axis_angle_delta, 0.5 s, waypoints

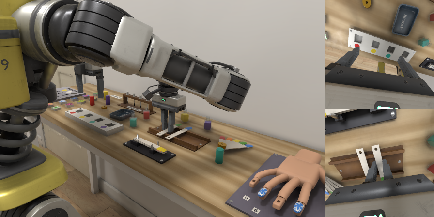R 414 -117 28, 0 0 -100, 6 100 0, 17. L 341 199 118, 0 0 -100, 0 -100 0, 110. Base. Camera -247 -576 377, 76 56 -33, 59 -81 1

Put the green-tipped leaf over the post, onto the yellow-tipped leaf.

right position: -1.3 -0.2 2.9; rotation: 0.00 0.00 -1.00 11.8; gripper: 1.4
left position: 0.0 0.0 0.0
